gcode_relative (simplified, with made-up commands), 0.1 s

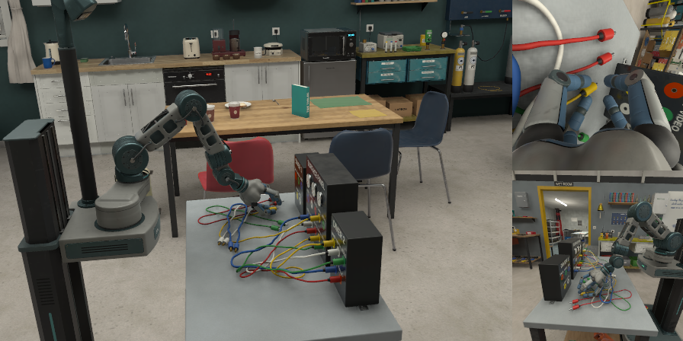R 594 311 30, 72 26 -65, 67 -51 54, 37, tips 0 -28 158, 28 0 158, 0 28 158, -28 0 157. Base. Camera 348 -1524 862, 9 93 -35, 99 -11 -3

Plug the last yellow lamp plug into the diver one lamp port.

G91 G1 X0.0 Y0.0 Z0.0 A0.0 B0.0 C0.0 S29.6
M100 (thumb) 0.0 6.4 -0.4
M100 (index) -7.5 0.0 0.2
M100 (middle) 0.0 -6.7 0.1
M100 (ring) 6.9 0.0 0.0
